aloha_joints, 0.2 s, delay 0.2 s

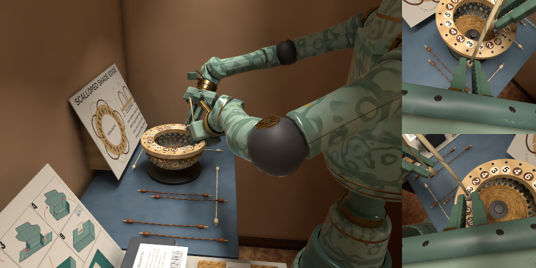R joints 65 24 -75 69 113 -56 -33, 567 -28 206, 17 69 -70, 97 -25 -1, 11. L joints 66 39 -89 105 49 -48 54, 517 72 203, 55 -46 -70, -66 -75 -2, 11. Torso joints 449. Base. Camera 261 865 651, 26 -85 -46, -95 -30 3
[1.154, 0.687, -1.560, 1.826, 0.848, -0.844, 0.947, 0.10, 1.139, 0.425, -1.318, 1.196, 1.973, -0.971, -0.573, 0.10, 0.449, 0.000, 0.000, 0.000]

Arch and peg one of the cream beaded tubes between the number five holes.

[1.155, 0.685, -1.561, 1.824, 0.850, -0.844, 0.945, 0.00, 1.139, 0.424, -1.317, 1.193, 1.975, -0.972, -0.575, 0.00, 0.449, 0.010, -0.001, 0.000]
